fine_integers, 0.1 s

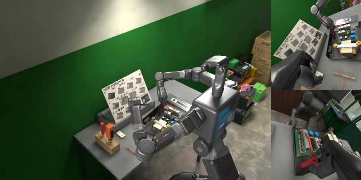R 463 -100 108, 0 0 -100, -84 54 0, 16, tips 15 25 124, 15 68 126, 7 43 74, -10 40 66, -22 39 59. L 367 303 273, 0 0 -100, -71 71 0, 19, tips 15 -23 124, 15 -71 125, 6 -43 74, -10 -40 66, -22 -39 59. Base. Camera -531 1197 1375, 58 -57 -57, -70 -71 -1
46323,-9982,10836,15091,-27543,-28,1568,1497,2495,12416,1512,6826,12556,661,4299,7430,-988,4020,6587,-2176,3925,5910,36663,30277,27258,-12020,29001,-64,1890,1538,-2316,12419,1494,-7094,12543,604,-4318,7369,-974,-4037,6567,-2156,-3882,5908,0,0,0

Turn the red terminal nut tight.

46320,-10020,10837,15085,-27549,-19,946,1494,2829,12492,1512,6226,12556,657,4310,7454,-989,4019,6600,-2109,3902,5831,36655,30268,27258,-12023,29003,-47,1899,1581,-2274,12422,1478,-7072,12538,577,-4369,7351,-980,-4037,6579,-2134,-3930,5976,12,13,1
